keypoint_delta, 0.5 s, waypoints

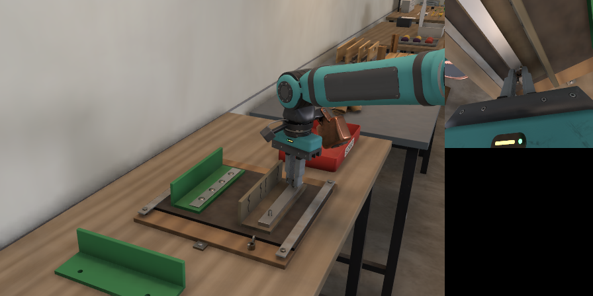R 175 504 995, 1 100 0, -69 1 73, 14. Camera 1402, 0 39 92, 100 -1 0

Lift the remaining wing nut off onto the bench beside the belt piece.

R501498500494500530502500470
